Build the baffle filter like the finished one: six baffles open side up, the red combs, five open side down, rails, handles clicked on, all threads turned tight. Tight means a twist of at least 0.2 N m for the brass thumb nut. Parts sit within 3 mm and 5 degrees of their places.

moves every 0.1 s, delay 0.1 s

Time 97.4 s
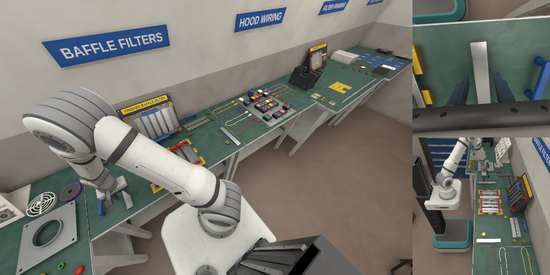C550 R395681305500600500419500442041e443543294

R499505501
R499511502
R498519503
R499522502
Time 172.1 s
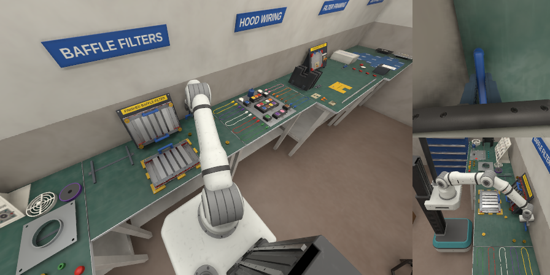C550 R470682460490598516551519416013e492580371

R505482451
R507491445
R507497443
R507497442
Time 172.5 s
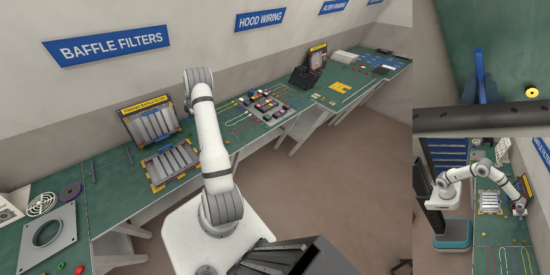C550 R471675445490598517551519416013e493560361

R505496441499500499500
R503496441498500499500
R500497442497500499500
R497497442497500499500
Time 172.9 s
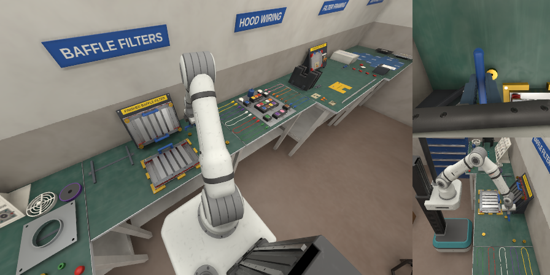C550 R473673418491598516551518416013e494545350

R493497442497499498500
R490497442496499498500
R488497443496499497500
R488497443496499497500
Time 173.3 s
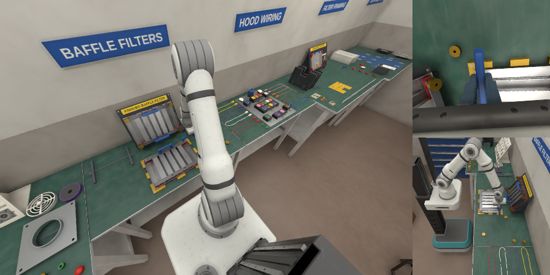C550 R471672393493599512552514416013e491536339

R487496443496499497500
R487496443495499498500
R487497443495499498500
R487497443495499498500
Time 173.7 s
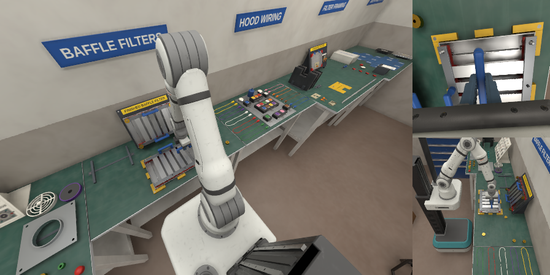C550 R465671369497600506554507416013e487530327

R487497443496499497500
R488497446496499497500
R490497457496499498500
R493498472
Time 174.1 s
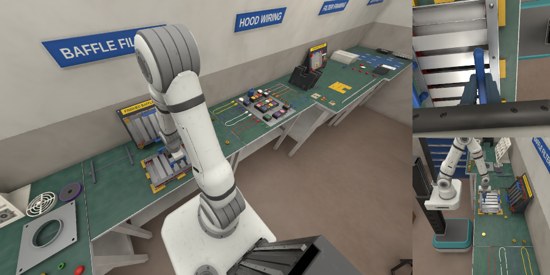C550 R460670345501600501555500416013e482526316

R497499486498500500500
hold
hold
hold
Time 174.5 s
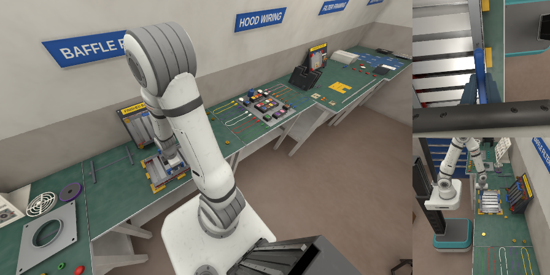C550 R458669337501600498555498417013e481525313

R503505503
R506510505
R506514505
R503514503
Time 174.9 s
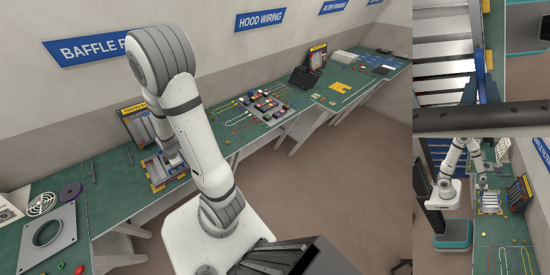C550 R459671338501600498555498417013e480526315

R501509501500500499500
hold
hold
hold
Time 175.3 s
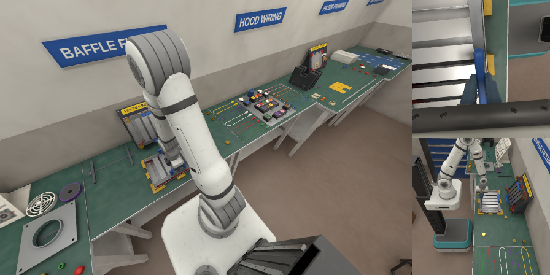C550 R460675339502600498555497417013e478529318

R500501500
R500503500
R500505500
R500506500
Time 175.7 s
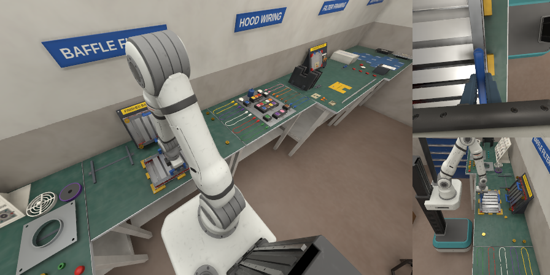C550 R460676339502600498555497417013e477529319

R500506500
R500505500
R500500500
hold
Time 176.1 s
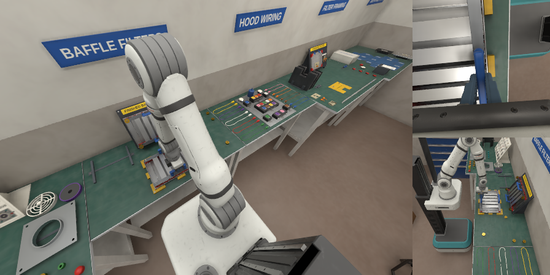C550 R460678339502600498555497417013e476530321

hold
hold
hold
hold
R501504500
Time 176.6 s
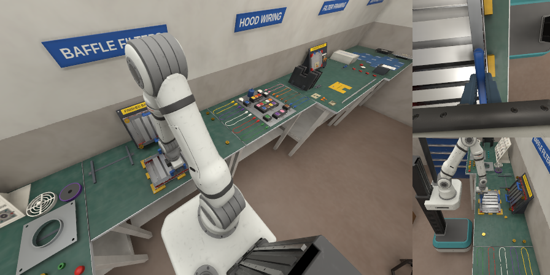C550 R460678339502600498555497417013e476530321

R501508500
R501511500
R500514500
hold
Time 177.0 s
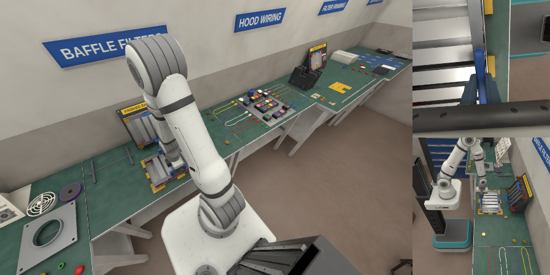C550 R460678340501600498555498417013e475531322

R500514500499500499500
R500511500
R500508500
R500504500
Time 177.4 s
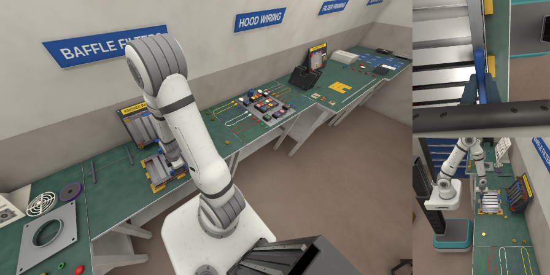C550 R460678340501600498555498417013e475530322

R500502500
R500501500
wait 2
R500501499500500500510
R500501499500500500509
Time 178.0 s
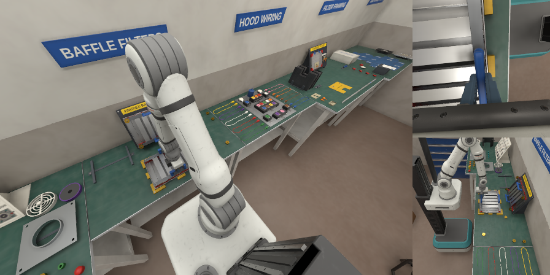C550 R460678339502600498555497417013e476530321

hold
hold
hold
hold
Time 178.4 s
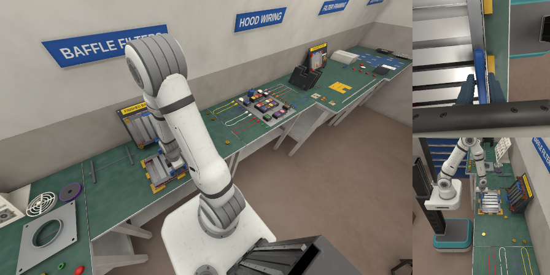C550 R460678339502600498555497417022e476530321

R500495500
R500486500
R501472504
R501459510500502500500
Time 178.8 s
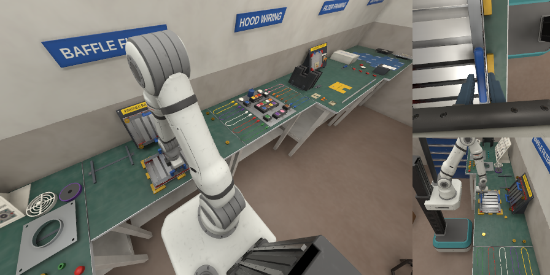C550 R460674339502600498555497417022e477529319

R503458523500504500500
R505468538500507500500
R506483551500508500516
R506494556501509500500
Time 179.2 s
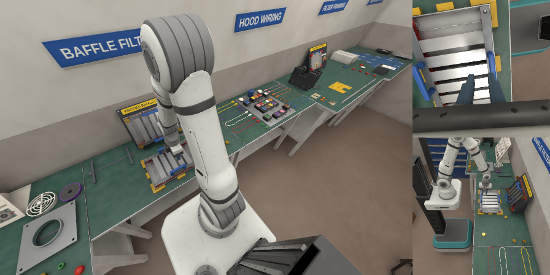C550 R462659351501600498549497413022e488522311

R507499557501510500500
R507500557501510500500
R507501557501510500500
R507501557501509500500
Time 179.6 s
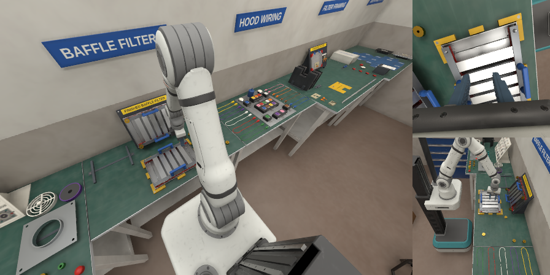C550 R465658375501600498536498407038e490526322

R507501557501509500500
R507501557501510500500
R506506555502510500500
R506516552502509501500
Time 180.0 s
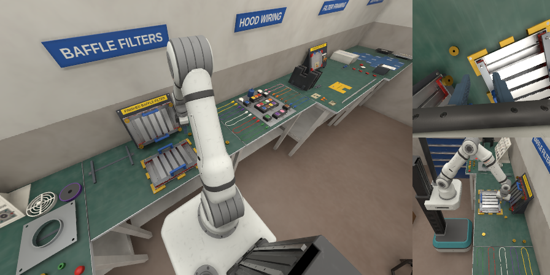C550 R468659399501600499523499403038e490534336

R505529543501507501500
R504542529501505500500
R502544515
R500535505
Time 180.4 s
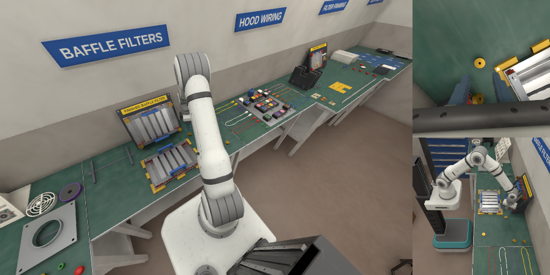C550 R470672415500600499514499401038e490547350

R500521501
R500509499
hold
hold
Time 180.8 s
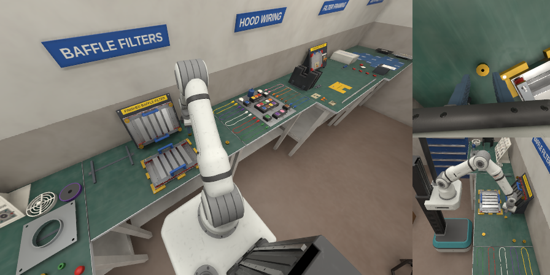C550 R470680416500600500514500401038e488553355

hold
R501506499500502500500
R501513498500503500500
R501520498
R501522499500501500500
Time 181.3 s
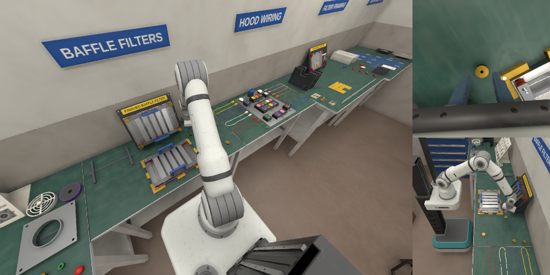C550 R470683416500600500511500401038e488555356

R500519500
R500514500
hold
hold
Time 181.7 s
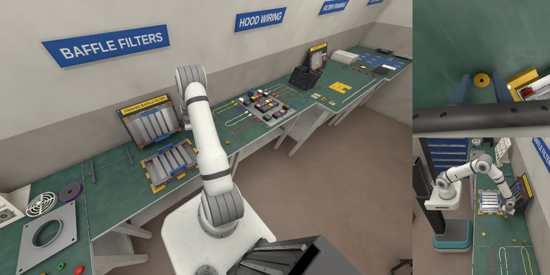C550 R470690415500600500511500401038e487560359

hold
R500500500500500500482
hold
hold
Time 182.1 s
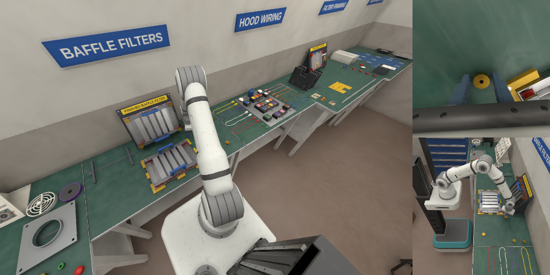C550 R470691415500600500511500401038e487560360

hold
hold
hold
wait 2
R500497500500497500500
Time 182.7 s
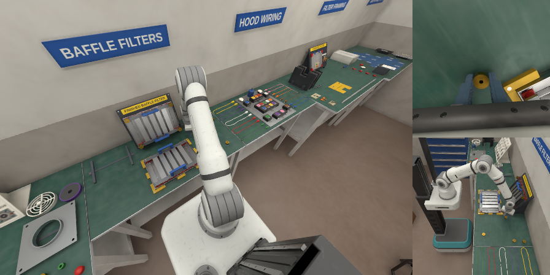C550 R470691415500600500511500401025e487560360

R500493500500494500500
R500488499500489500500
R500484499500484500500
R500483497500482500500
